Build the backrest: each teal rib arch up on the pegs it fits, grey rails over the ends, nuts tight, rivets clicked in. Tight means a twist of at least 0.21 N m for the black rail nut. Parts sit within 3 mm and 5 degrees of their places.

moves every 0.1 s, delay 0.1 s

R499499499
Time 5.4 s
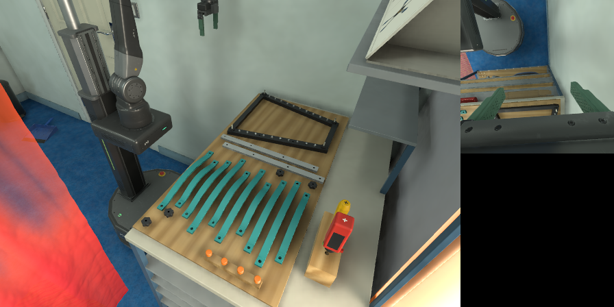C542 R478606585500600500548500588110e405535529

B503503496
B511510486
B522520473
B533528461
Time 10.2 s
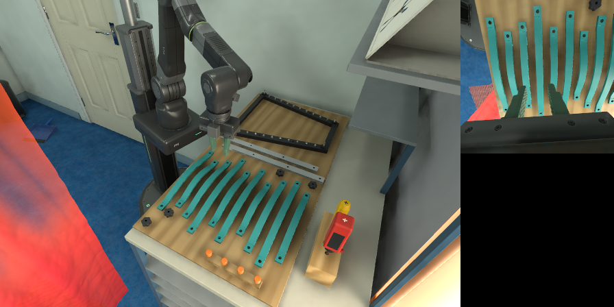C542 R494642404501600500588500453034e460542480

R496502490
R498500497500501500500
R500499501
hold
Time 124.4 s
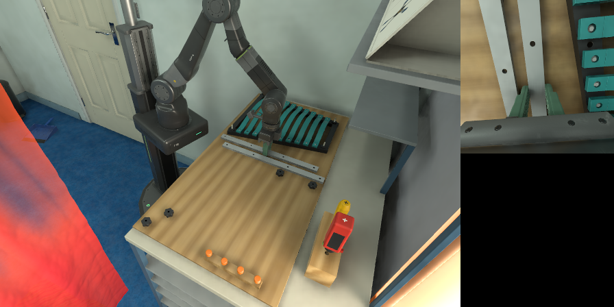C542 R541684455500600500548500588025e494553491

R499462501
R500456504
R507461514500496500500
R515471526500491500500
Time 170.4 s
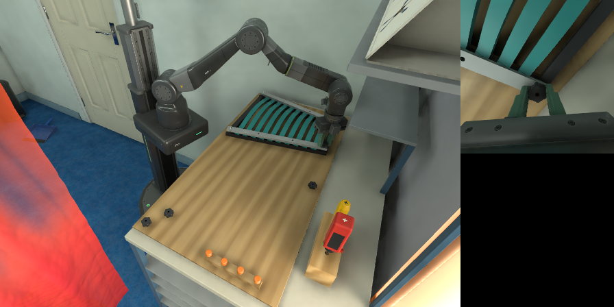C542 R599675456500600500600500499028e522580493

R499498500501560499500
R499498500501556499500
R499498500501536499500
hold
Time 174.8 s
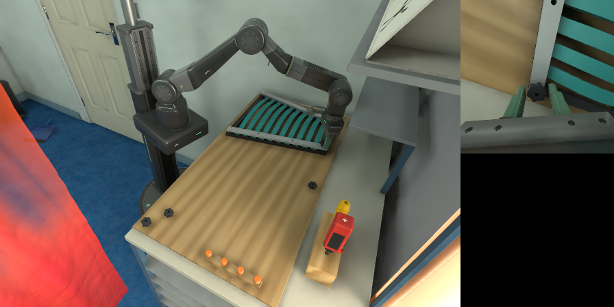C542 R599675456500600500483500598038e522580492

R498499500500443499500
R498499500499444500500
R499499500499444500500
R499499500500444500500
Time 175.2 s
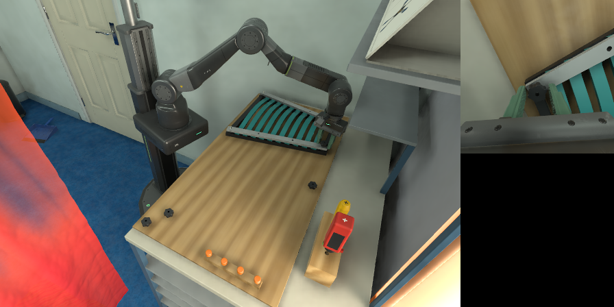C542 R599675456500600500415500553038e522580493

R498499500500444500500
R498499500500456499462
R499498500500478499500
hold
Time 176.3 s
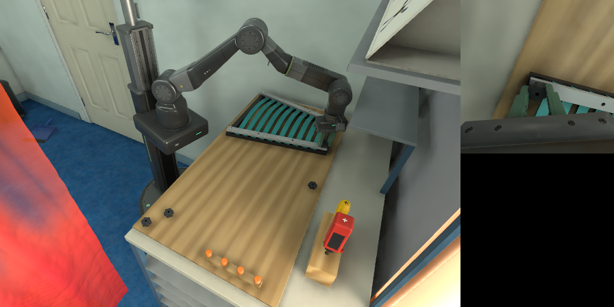C542 R599675456501600501400501498028e522580492

R499499500500554500500
R499499500500555500500
R499499500500555500500
R499499500501555500500
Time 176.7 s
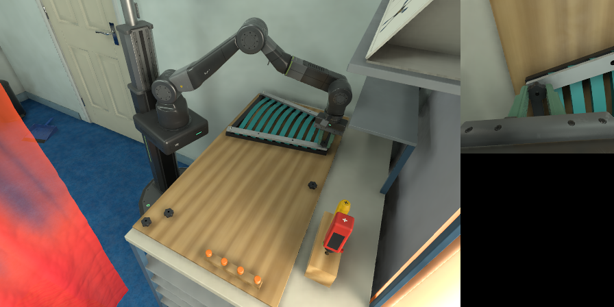C542 R599675456501600500429501570028e522580493

R498499500501555500500
R498499500501555500500
R498499501501556500500
R499499501501556500500
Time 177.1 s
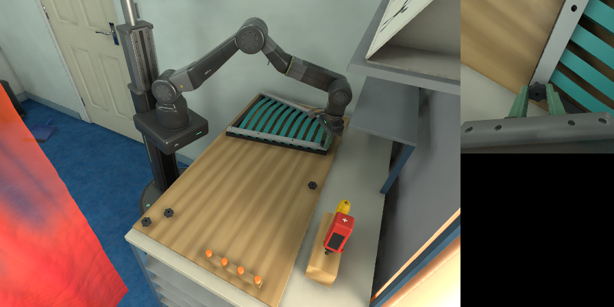C542 R599675456501600499503501600028e522580493

R499499501501555500500
R499499501501555500500
R499499501501555499500
R499499501501553499500
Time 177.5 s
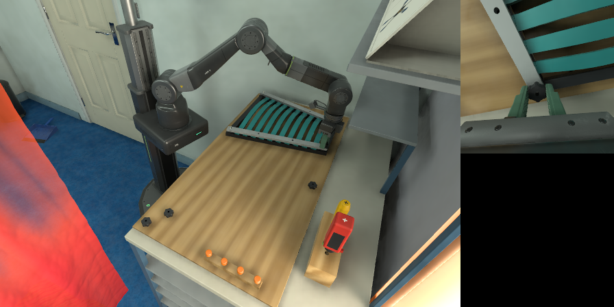C542 R599675456500600499575501566028e522580493

R499499501501540499500
R499499501501526499500
R499499501501520499500
R499499501501518499500
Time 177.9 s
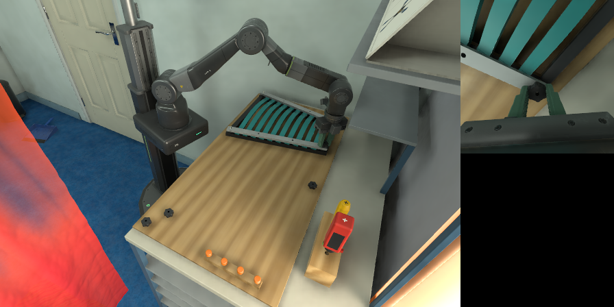C542 R599675456500600499598501518028e522580493

R499499501501518499500
R499499501501518499500
R499499501501518498500
R499499501501518498500
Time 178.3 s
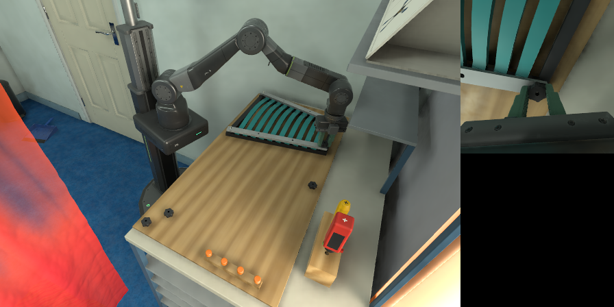C542 R599675456499600499600500491028e522580493

R499499501501518499500
R499499501501518499500
R499499501501518499500
R499499501501518499500
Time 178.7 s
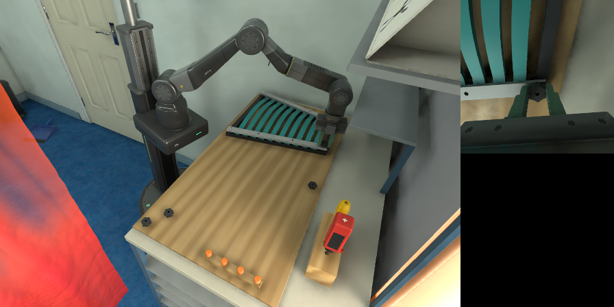C542 R599675456500600500593500465028e522580493

R499499501501518499500
R499498501501518499500
R499498501500518499500
R499498501500518499500
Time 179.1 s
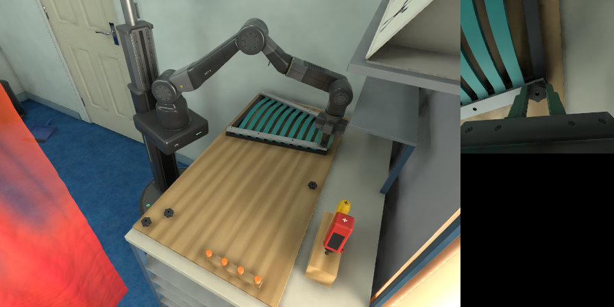C542 R599675456499600500581500441028e522580493

R499498501500518499500
R499498501500517499514
R499498501500511499510
hold
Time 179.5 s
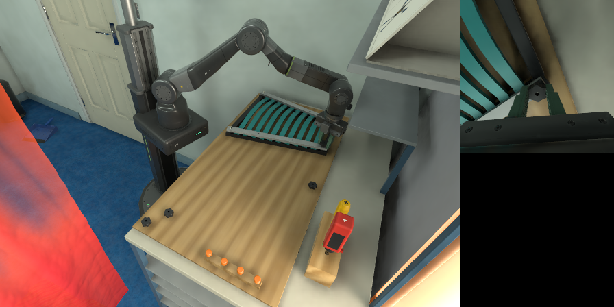C542 R599675456499600500563500422028e522580493

hold
hold
R499500499
hold
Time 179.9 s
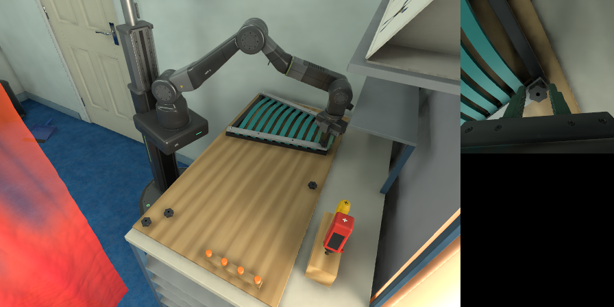C542 R599675456500600500562500422038e522580493

hold
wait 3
R498499500500477499500
R498499500500453499500
R499498500500444500500
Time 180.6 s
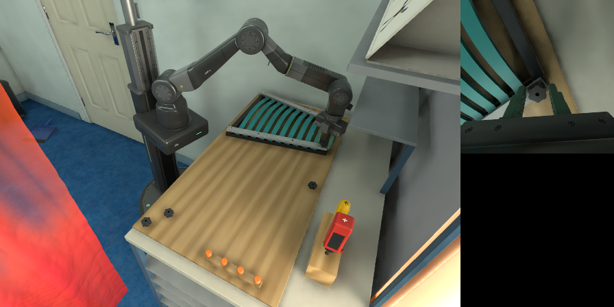C542 R599675456501600500578499438038e521580493

R499498500500444500500
R499499500500444500500
R498499500499444500500
R498499500499444500500
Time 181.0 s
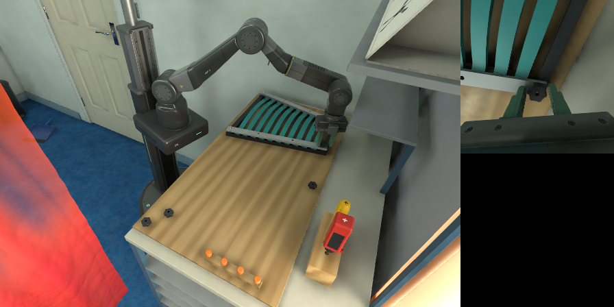C542 R599675456501600500599499516038e522580492

R499499500500443500500
R499499500500443500500
R499499500500444500500
R499499500500444499500
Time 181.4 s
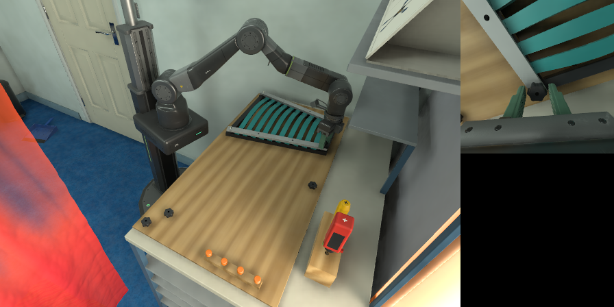C542 R599675456500600500554500584038e522580492

R498499500500444499500
R498499500499444500500
R499499500499444500500
R499499500500443500500
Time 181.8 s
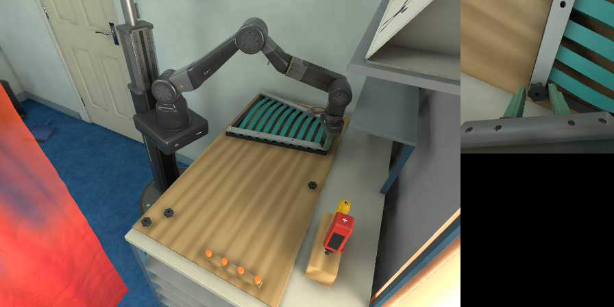C542 R599675456500600500474500596038e522580492

R498499500500443500500
R498499500499444499500
R499499501499444499500
R499499500500444500500
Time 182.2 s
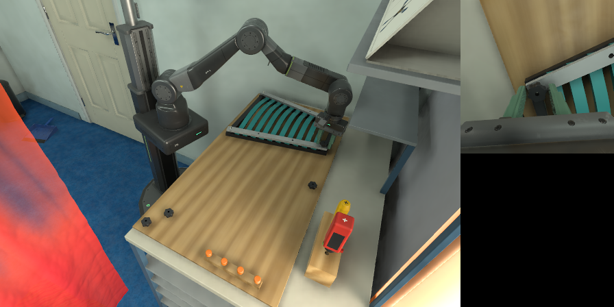C542 R599675456501600500411501545038e521580493

R499499500500447500462
R499499500500467500500
R498498500500488499500
hold
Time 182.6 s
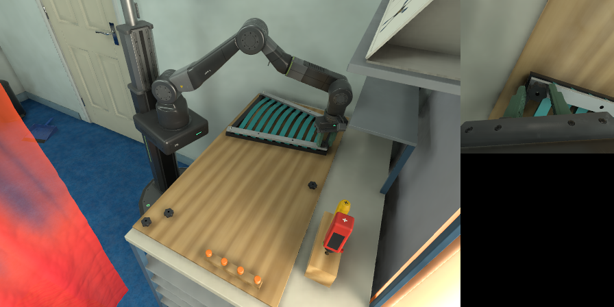C542 R599675456500600501401500486029e522580492

R499499500
hold
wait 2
R499499500500523500500
R499499500500546500500
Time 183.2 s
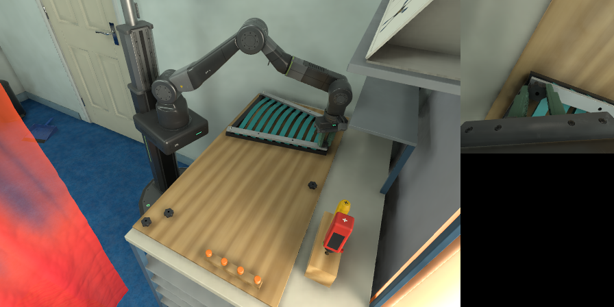C542 R599675456500600501401500489028e522580492

R499499500500556500500
R499499500500557500500
R499499500500556500500
R498499500501556500500
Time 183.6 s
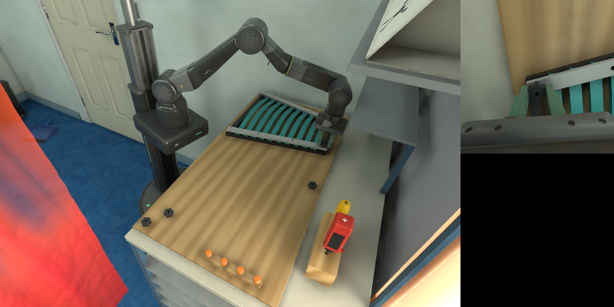C542 R599675456501600500424500565028e522580493

R498499500501556500500
R498499500501557500500
R498499500501557500500
R498499501501556500500
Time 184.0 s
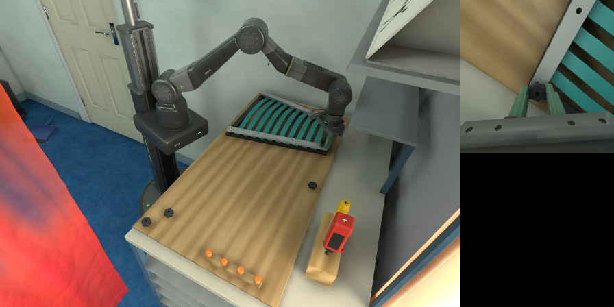C542 R599675456501600499498501600028e522580493

R498499501501556500500
R498499501501557500500
R498498501502557499500
R498498501501556499500
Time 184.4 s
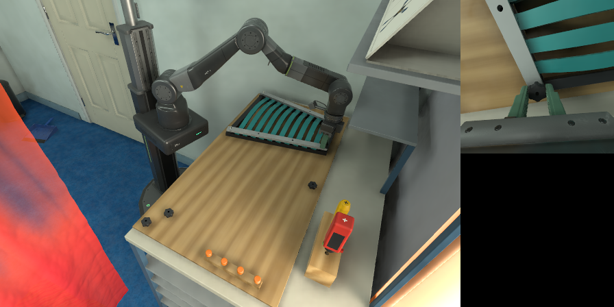C542 R599675456500600499573500569028e522580493

R498498501501556499500
R499498501501554499500
R499498501501541499500
R499498501501527499500
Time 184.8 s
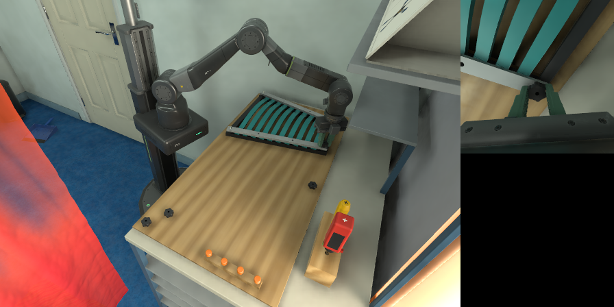C542 R599675456500600500600500496028e522580493

R499498501501520499500
R499498501501519499500
R499498501501519499500
R499498501501518499500
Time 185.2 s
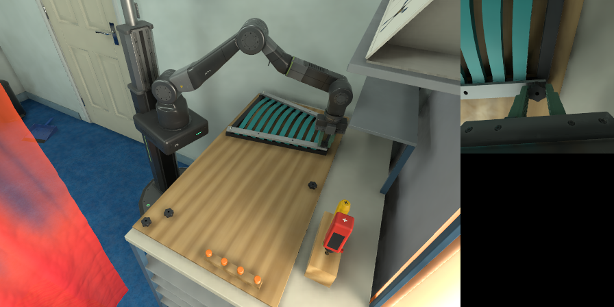C542 R599675456500600500594500465028e522580493

R499498501501518499500
R499498501501518499500
R499498501501519499500
R499498501501519499500
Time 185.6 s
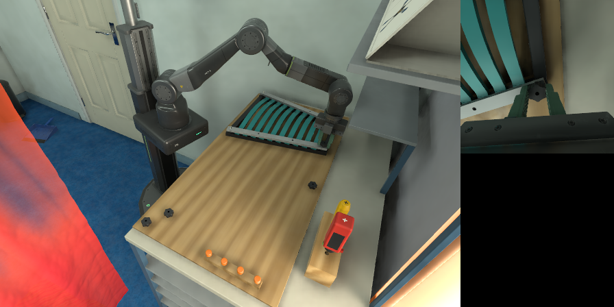C542 R599675456500600500581500441028e522580493

R499498501501518499500
R499498501501517499515
R499498501501511499510
hold
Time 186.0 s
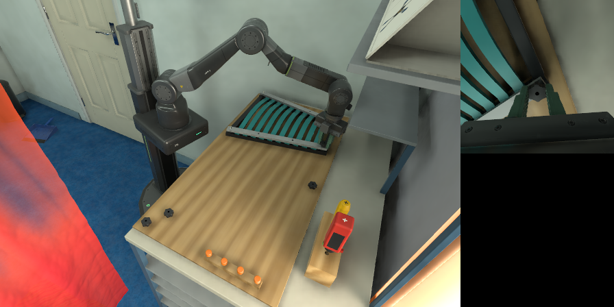C542 R599675456500600500563500422028e522580493

hold
hold
hold
hold
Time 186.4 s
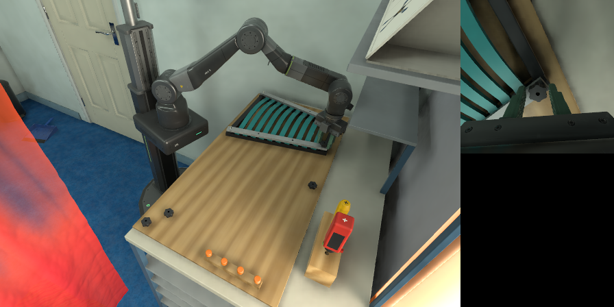C542 R599675456501600500562500422038e522580493

hold
R499499500500478500500
R499499500499456500500
R499499500499448499500
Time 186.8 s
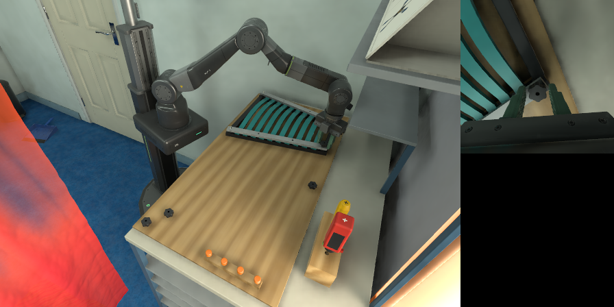C542 R599675456500600501578500437038e522580492

R498499500500448499500
R498499500500447500500
R499499500499447500500
R499499500499447500500
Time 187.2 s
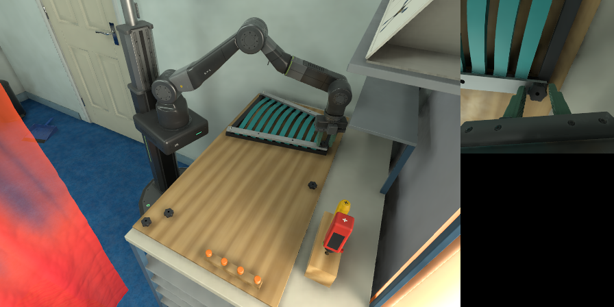C542 R599675456501600500599499510038e522580493

R498499500500447500500
R498499500500447500500
R499499500500448500500
R499499500499448500500
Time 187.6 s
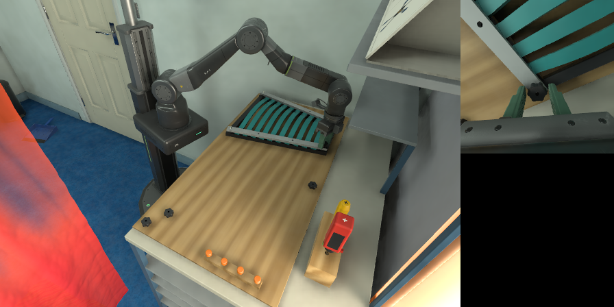C542 R599675456501600500563499578038e522580492

R499499500499447500500
R499499500500447500500
R498499500500447500500
R498499500500447499500
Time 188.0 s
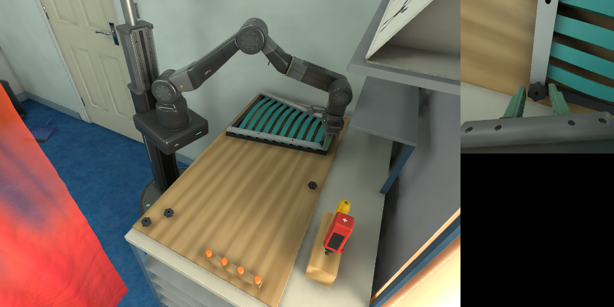C542 R599675456500600500490500600038e522580492

R499498501500451499500
R499499500499469500500
hold
R498499500500498500500
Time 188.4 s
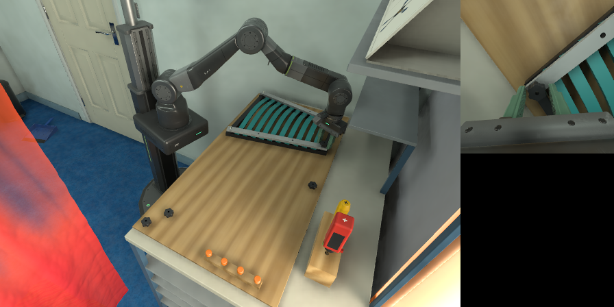C542 R599675456501600500438500578038e522580493

R498499500500500500462
hold
hold
hold
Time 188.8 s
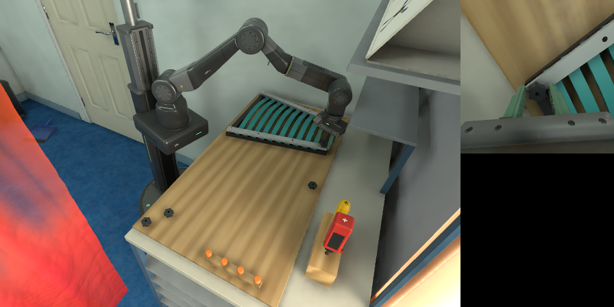C542 R599675456500600500438500578028e522580493

hold
hold
R499498500501523500500
R499498500501546500500
R499498500501555500500
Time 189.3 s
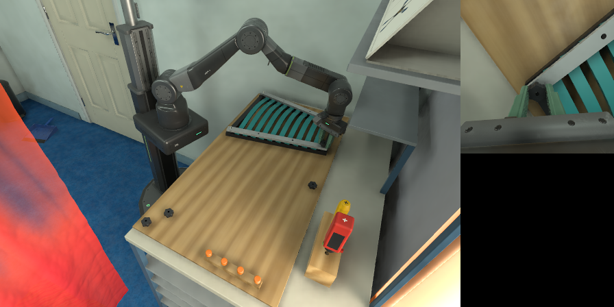C542 R599675456500600500457500590028e522580493

R499498501501555500500
R499498501501556499500
R499498501501554499500
R499498500501543499500
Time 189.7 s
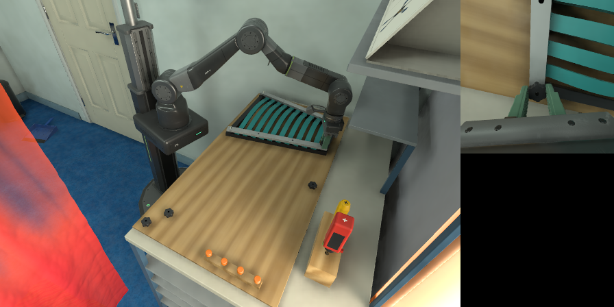C542 R599675456500600500537500593028e522580493

R499498500501532499500
R499498500501526499500
R499498500501525499500
R499498500501525499500
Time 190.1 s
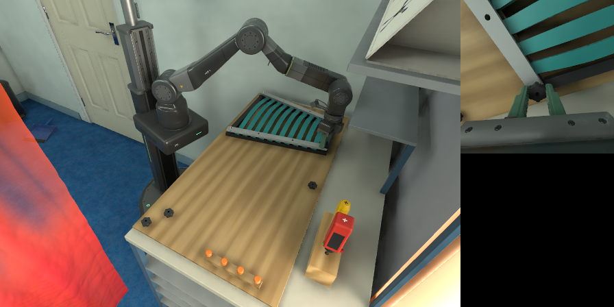C542 R599675456500600500576500566028e522580493

R499498500501525499500
R499498501501525499500
R499498501501523499500
R499498501501514499500
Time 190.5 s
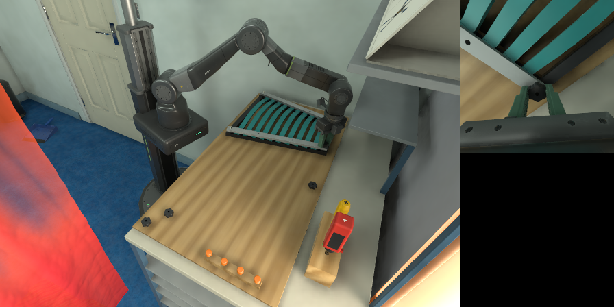C542 R599675456500600500594500533028e522580493

R499498500501505499500
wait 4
R499497500
hold
R499497500500500499500
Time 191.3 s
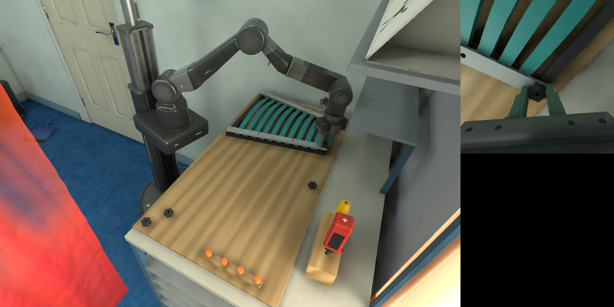C542 R599675456500600500597500525028e522580493

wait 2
R499497500500511499500
R499497500500521499500
R499497500500516499500
hold
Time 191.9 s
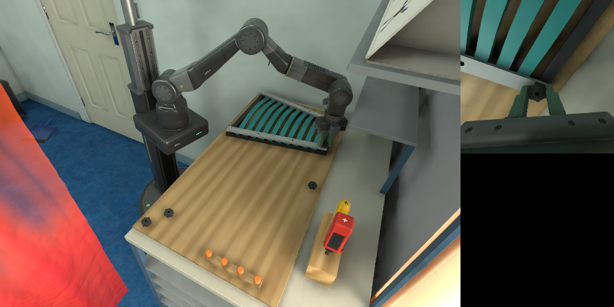C542 R599675456500600500600500507028e522580493

hold
R499497500500511499500
R499497500500520499500
R499497500500516499500
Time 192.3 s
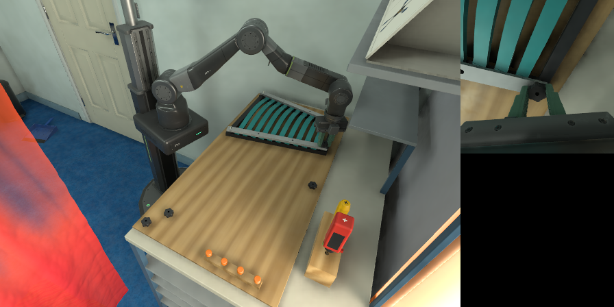C542 R599675456500600500600500495028e522580493

hold
hold
hold
R499497500500511499500
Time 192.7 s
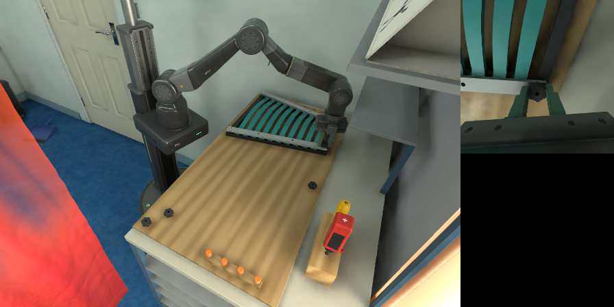C542 R599675456500600500599500486028e522580493

R499497500500520499500
R499497500500516499500
hold
hold
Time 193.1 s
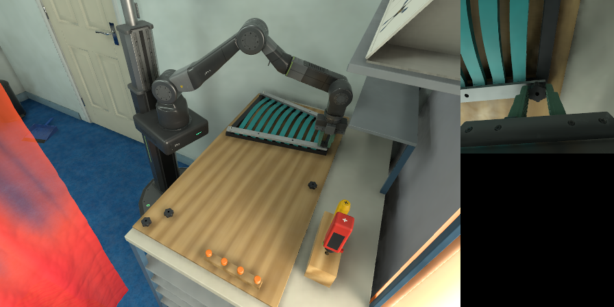C542 R599675456500600500594500467028e522580493

hold
R499497500500509499500
R499497500500518499500
R499497500500522499500
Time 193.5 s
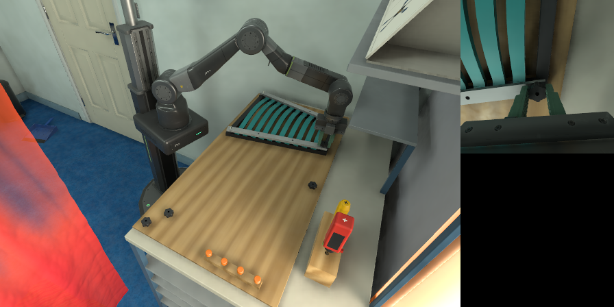C542 R599675456500600500591500459028e522580492

R499497500500523499500
R499497500500523499500
R499497500500523499500
R499497500500523499500
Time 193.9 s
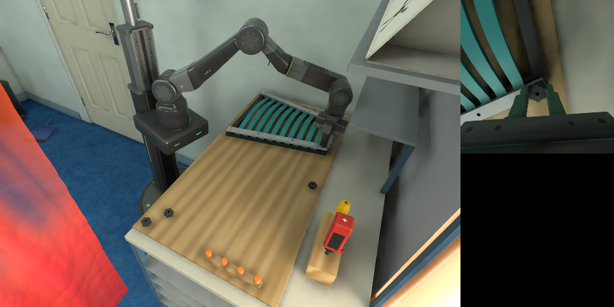C542 R599675456500600500573500432028e522580492

R499497500500521499500
R499497500500514499500
hold
R499497500500503500500
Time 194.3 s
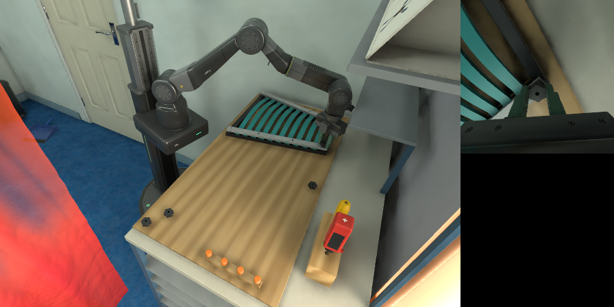C542 R599675456501600500557500418028e522580492

hold
hold
R499497500500502500514
R499497500500502500512
hold
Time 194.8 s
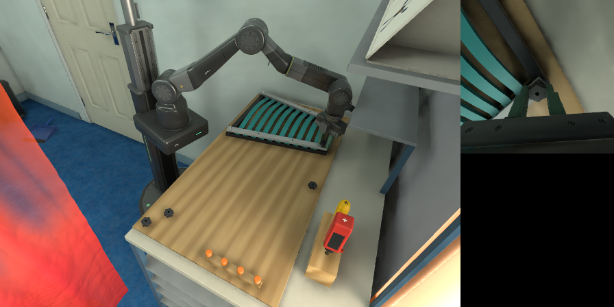C542 R599675456501600500556500417040e522580492

hold
R498500500500498500500
R498500500500485500500
R498497500500473500500
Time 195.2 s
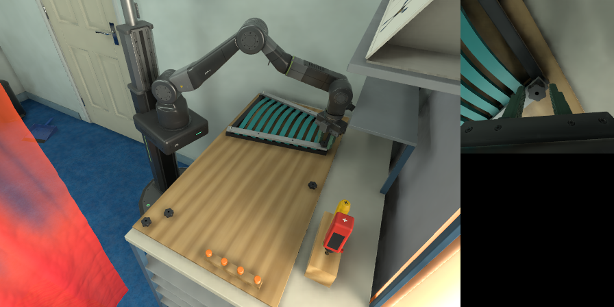C542 R599675456500600500562500422040e522580492

R499487500500478500500
R498478497500489499500
R491479483500488500500
R484486467500480500500
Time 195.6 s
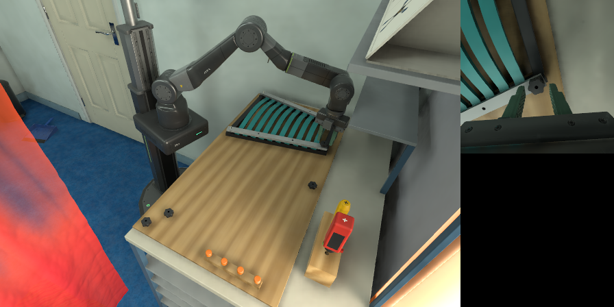C542 R598668453501600500581499441040e519577491

R480494457500475500500
R479498455500474500503
R479499454500474500500
R479499454499474500500
